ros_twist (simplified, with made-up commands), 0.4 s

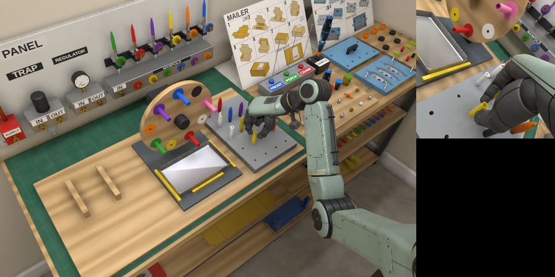R 40 -632 885, 4 -5 -100, 63 -78 7, 4, tips 19 39 149, 21 73 151, 8 52 89, -13 48 80. Base. Camera 517 27 1732, -28 -61 -74, -92 39 3

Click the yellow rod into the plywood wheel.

twist: {linear: {x: -0.001, y: -0.001, z: -0.008}, angular: {x: 0.00, y: 0.00, z: 0.00}}
gripper: {position: 0.000}
thumb: {thumb_x: 0.000, thumb_y: 0.010, thumb_z: -0.004}
index: {index_x: 0.000, index_y: -0.011, index_z: -0.004}
middle: {middle_x: 0.000, middle_y: 0.000, middle_z: 0.000}
ring: {ring_x: 0.000, ring_y: 0.000, ring_z: 0.000}
cmd_vel: {linear: {x: 0.000, y: 0.000}, angular: {z: 0.000}}
